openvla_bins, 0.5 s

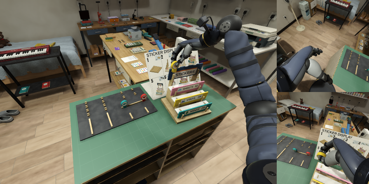R 178 -138 576, -42 77 48, -34 -62 71, 7, tips 16 37 124, 24 59 125, 7 59 125, -10 43 56, -22 42 51. L -423 86 221, 47 30 83, 88 -7 -47, 96, tips 15 12 123, 21 -106 124, 4 -106 125, -13 -107 122, -28 -104 102. Base. Head -20 41. Camera 572, 0 -75 -66

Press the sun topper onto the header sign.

154 104 148 128 130 130 0 128 128 128 128 128 128 128 128 128 128 128 128 128 128 128 128 128 128 128 128 128 255 128 128 128 128 128 128 128 128 128 128 128 128 128 128 128 128 128 128 128 128
